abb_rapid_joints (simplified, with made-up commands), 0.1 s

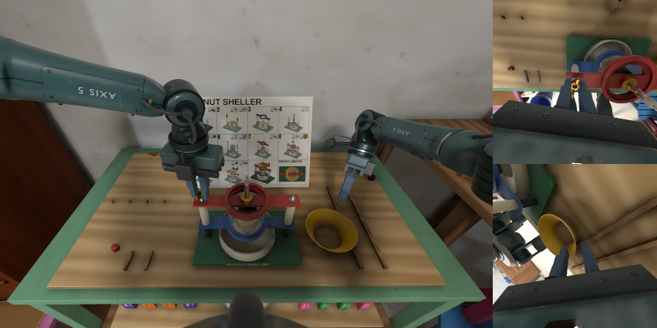R joints 84 31 -106 44 -57 98 -48, 513 -270 97, -47 28 -84, 72 -43 -54, 25. L joints 118 27 -122 104 -68 68 55, 436 104 197, -1 0 -100, -20 -98 0, 15. Torso joints 372. Base. Head 0 40. Camera 114 0 549, 77 0 -64, 0 -100 0
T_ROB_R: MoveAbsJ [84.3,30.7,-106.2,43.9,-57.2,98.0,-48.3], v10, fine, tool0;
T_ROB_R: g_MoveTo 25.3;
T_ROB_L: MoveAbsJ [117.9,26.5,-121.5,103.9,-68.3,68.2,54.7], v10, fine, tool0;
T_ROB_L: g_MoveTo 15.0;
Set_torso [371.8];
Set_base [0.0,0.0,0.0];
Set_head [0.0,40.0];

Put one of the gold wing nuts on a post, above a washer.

T_ROB_R: MoveAbsJ [84.3,30.6,-106.2,43.8,-57.2,98.0,-48.4], v10, fine, tool0;
T_ROB_L: MoveAbsJ [117.4,26.4,-121.9,104.0,-68.9,67.6,55.0], v30, fine, tool0;
T_ROB_L: g_MoveTo 10.1;
Set_base [-0.1,0.0,0.0];
Set_head [0.1,40.1];
